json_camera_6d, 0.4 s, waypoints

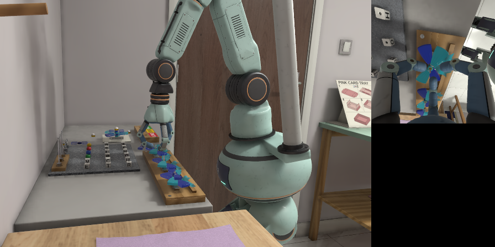R -90 82 979, -5 98 19, 99 7 -9, 30, tips 0 -23 132, 20 12 132, -20 12 132. Base. Camera 314, 4 -98 -19
{"arm": {"position": [-0.090, 0.082, 0.979], "rotation": [0.103, -0.183, 0.978, 0.993, 0.070, -0.091], "gripper": 0.030, "thumb": [0.000, -0.023, 0.132], "index": [0.020, 0.012, 0.132], "middle": [-0.020, 0.012, 0.132]}, "base": [0.000, 0.000, 0.000]}

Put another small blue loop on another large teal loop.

{"arm": {"position": [-0.105, 0.053, 0.982], "rotation": [0.162, -0.178, 0.971, 0.985, 0.082, -0.150], "gripper": 0.032, "thumb": [0.000, -0.024, 0.132], "index": [0.021, 0.012, 0.132], "middle": [-0.021, 0.011, 0.132]}, "base": [0.000, 0.000, 0.000]}
